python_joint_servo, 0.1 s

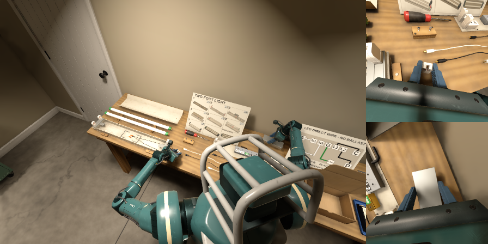R joints 49 48 -18 35 -116 84 -78, 523 -560 55, 22 26 -94, 74 -67 -1, 55. L joints 31 42 -50 95 -112 42 -24, 519 125 36, 43 -61 -67, -81 -59 1, 25. Torso joints 488. Base. Camera -70 192 1050, 64 -11 -76, -15 -99 1
right.servo_j([0.853, 0.836, -0.321, 0.611, -2.026, 1.466, -1.370])
right.gripper.move(0.055)
left.servo_j([0.546, 0.734, -0.873, 1.654, -1.954, 0.725, -0.411])
left.gripper.move(0.025)
torso.move(0.488)
base.move(0.000, 0.000, 0.000)

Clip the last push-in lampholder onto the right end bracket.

right.servo_j([0.857, 0.878, -0.303, 0.718, -2.023, 1.548, -1.302])
right.gripper.move(0.046)
left.servo_j([0.582, 0.737, -0.874, 1.728, -1.962, 0.789, -0.366])
left.gripper.move(0.000)
